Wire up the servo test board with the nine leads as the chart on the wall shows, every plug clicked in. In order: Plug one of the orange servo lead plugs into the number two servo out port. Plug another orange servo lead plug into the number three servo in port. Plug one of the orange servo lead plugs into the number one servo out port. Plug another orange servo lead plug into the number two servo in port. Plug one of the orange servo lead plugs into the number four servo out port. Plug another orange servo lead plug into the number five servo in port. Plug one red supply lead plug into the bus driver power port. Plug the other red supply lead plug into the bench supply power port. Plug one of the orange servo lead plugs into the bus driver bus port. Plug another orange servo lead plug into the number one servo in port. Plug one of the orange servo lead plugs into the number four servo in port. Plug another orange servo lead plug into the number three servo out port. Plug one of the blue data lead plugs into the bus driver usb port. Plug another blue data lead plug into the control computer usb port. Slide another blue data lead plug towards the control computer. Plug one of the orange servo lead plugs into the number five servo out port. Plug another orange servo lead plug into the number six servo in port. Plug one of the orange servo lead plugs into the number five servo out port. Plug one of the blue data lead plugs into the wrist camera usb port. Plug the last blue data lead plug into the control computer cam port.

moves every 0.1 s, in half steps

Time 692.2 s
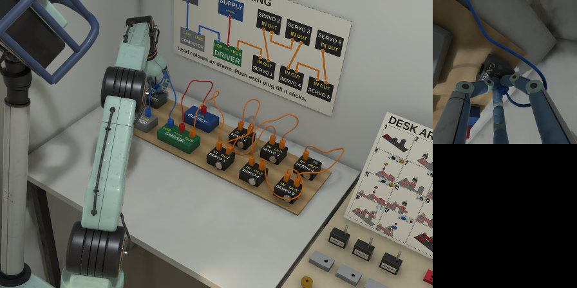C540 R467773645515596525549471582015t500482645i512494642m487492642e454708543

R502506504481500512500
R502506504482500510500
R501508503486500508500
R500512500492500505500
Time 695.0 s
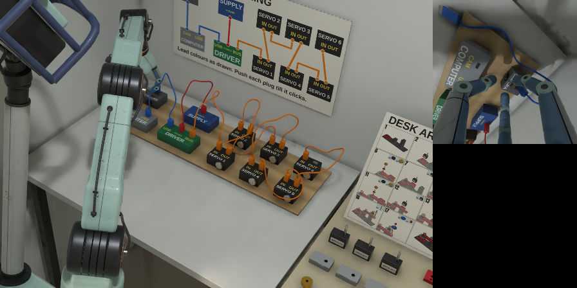C540 R456767631507599514550485585032t500476647i520512647m479512647e452700536

R440476433492496505500
R438484436489498507500
R436492435486498508500
R438504441483496508500
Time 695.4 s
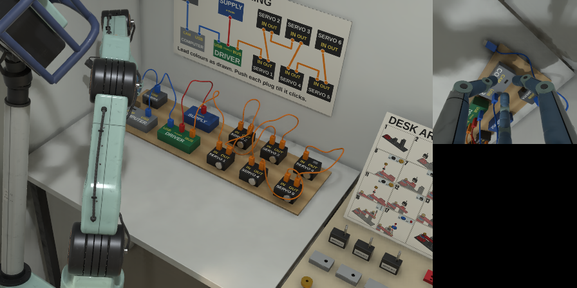C540 R442763616503600507548492587031t500477646i520512647m479512647e450692527

R442512446483496508500
R450516455486498508500
R464516466489500507500
R479512480
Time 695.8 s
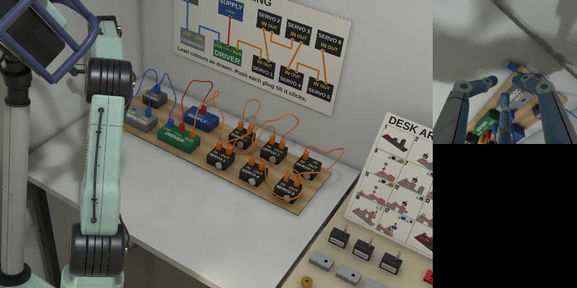C540 R431766606498600497547503588031t500477646i520512647m479512647e448690524

R493504493
R498500499497500501500
hold
hold
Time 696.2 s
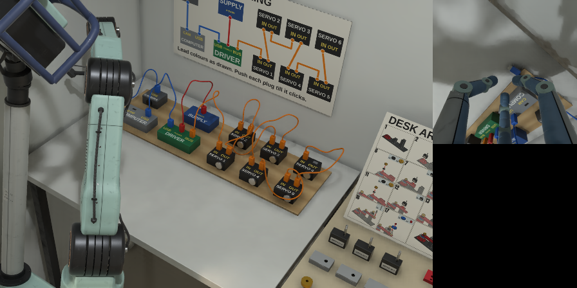C540 R430767605497600495547506588031t500477646i520512647m479512647e448690525

R497518505497498501500
R492536509493498503500
R491544511491498504500
R492540509492496505500
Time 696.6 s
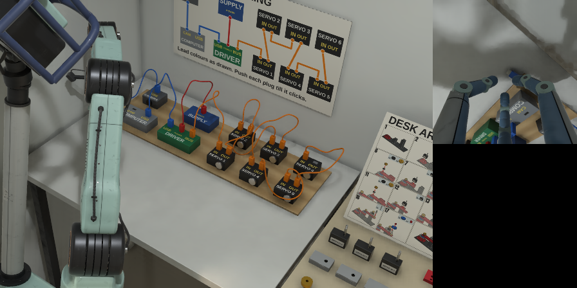C540 R429773607495599491546510588031t500477646i520512647m479512647e447693529

R496526507
hold
R500500500500500500500
hold
R500502500
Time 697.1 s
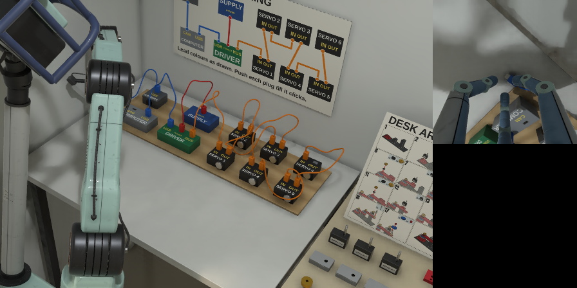C540 R428776608494599489544512589031t500477646i520512647m479512647e446695532

R501520505
R503536511
R501538510
R501528503
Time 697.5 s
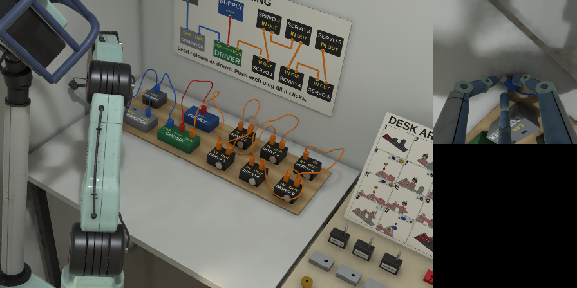C540 R429782609494599489544513589031t500477646i520512647m479512647e446698534

R500518500
R500510500
R500506500
hold
R498504499m500501500
hold
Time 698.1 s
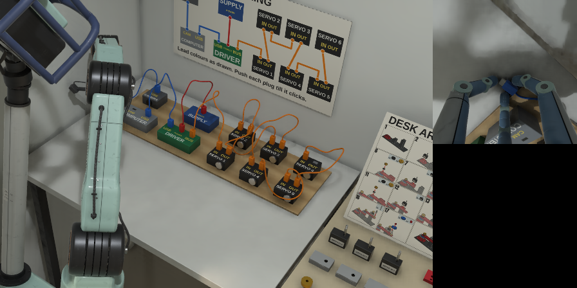C540 R429784609494599489544512589030t500477646i520512646m480511646e446698535

Ri492495500m508496500
Rm509495500
Rm507496500
Ri501501502m500500502
Ri502503502m498502502
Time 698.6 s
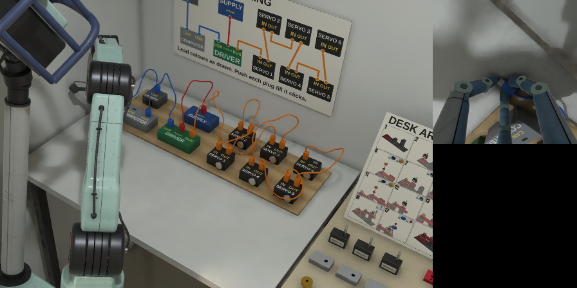C540 R429784609494599490544512589021t500477646i515508647m486508647e446698535

Ri503503502m497502502
Ri504503502m495502502
hold
hold
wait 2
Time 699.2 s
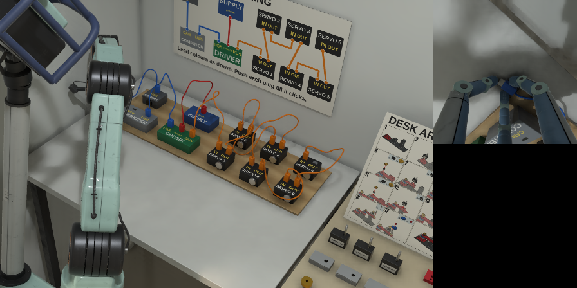C540 R429784609494599490544512589022t500477646i515508648m485508648e446698534

hold
hold
hold
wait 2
R498502496
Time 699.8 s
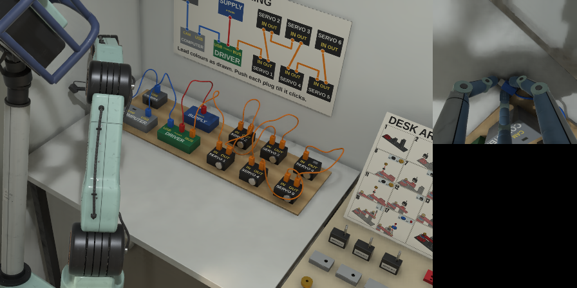C540 R429784609494599490544512589023t500477646i515509648m485508648e446698534

R495500490498502499500
R492500479498506499500
R488500467500512500500i502500501m502499500
R487500457500520500500i500499500m506497499
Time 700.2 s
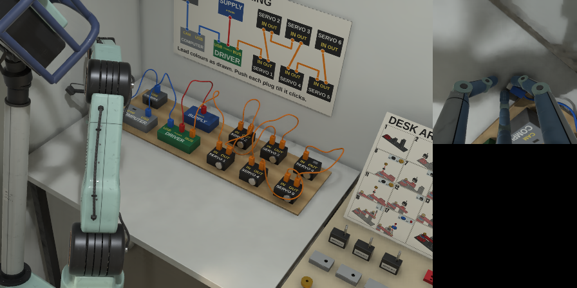C540 R427784604494599490550512586026t500477646i518511649m483509649e446695531

R487500452500526500500i502500501m505497500
R486500449499528502500i500500501
R486500449499530502500i499499500
R486500454498530499500i498499500
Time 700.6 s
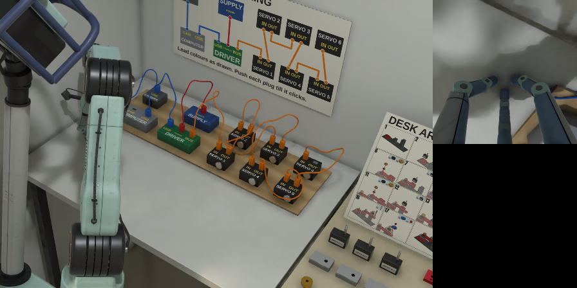C540 R423784593491599492568512573022t500477646i517510649m487507649e448688523

R488500462498528499500i498498500
R494502482500520500500i498499500
R501500498500512500500i498499500
Ri497498500
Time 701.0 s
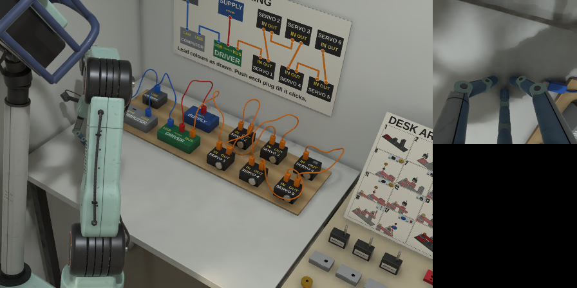C540 R422784590491599493577512563021t500477646i515509649m487507649e448686519

Ri497498500
R502500501i497498500
Ri497498500
hold
hold
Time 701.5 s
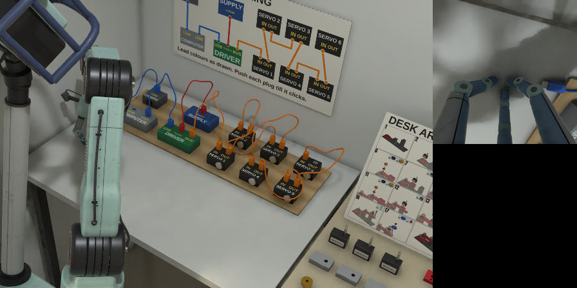C540 R423784590491599493577512563018t500477646i511506649m487507649e448686519

R500490500i509505497m493505498
R501476503500498500500
R506466520500486500500i508505498
R513464543500470500500
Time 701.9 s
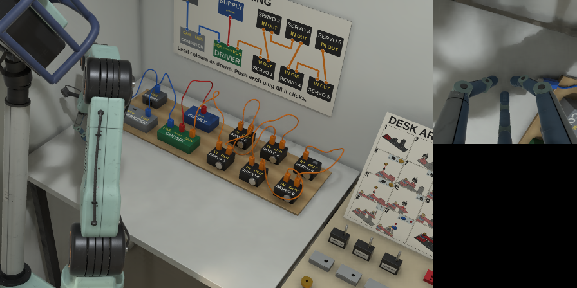C540 R423779592491599492574512567028t500477646i518510647m482511647e448686519

R518476558499464502500
R521488562499462502500
R516500554500462500500
R513506543501466498500
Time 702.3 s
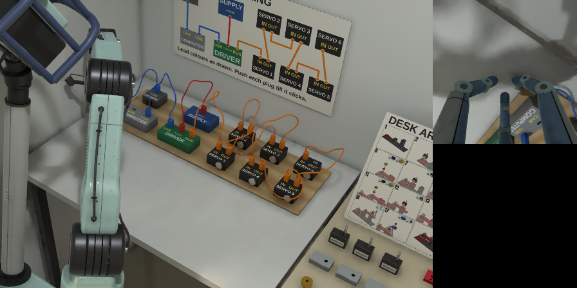C540 R427776604493599489552513584030t500477646i520511647m480511647e447693529

R508510529501478498500
R505510515500488500500
R501506505
hold
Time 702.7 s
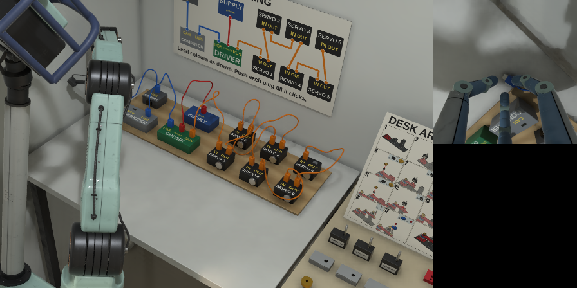C540 R429778608495599488542513590030t500477646i520511647m480511647e446696533

R500500500
hold
R500502500
R501514503
R500524504
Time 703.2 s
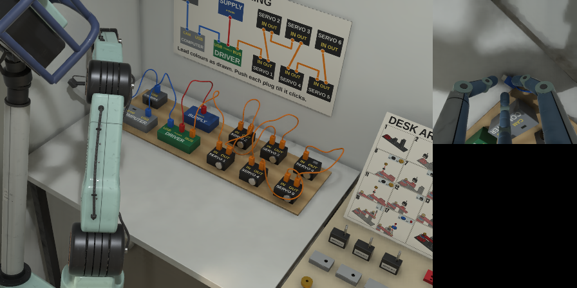C540 R429780609495599489542513590030t500477646i520511647m480511647e446697533

R500526504
R499520502
R500514500
R500508500
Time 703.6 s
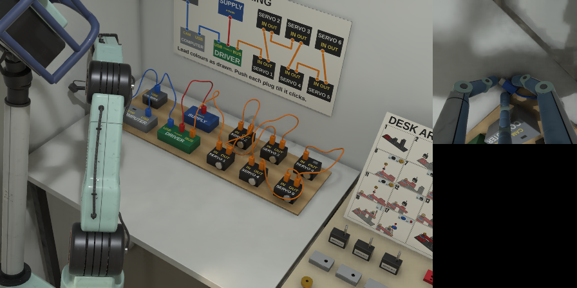C540 R429784609495599489542513590030t500477646i520511647m480511647e446698534

hold
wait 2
Ri490494499m510494499
hold
Ri490494498m510494498
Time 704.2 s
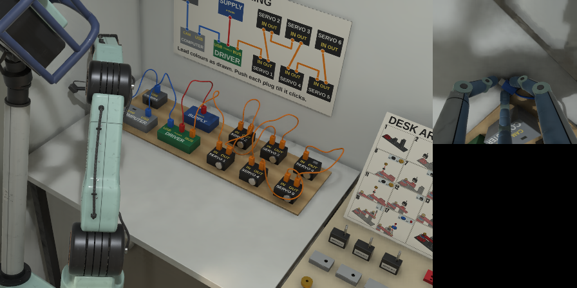C540 R429784609495599489542512590022t500477646i515508647m485508647e446698534

Ri488494496m512494496
Ri486495495m514494495
Ri487497496m513496495
Rm513498495
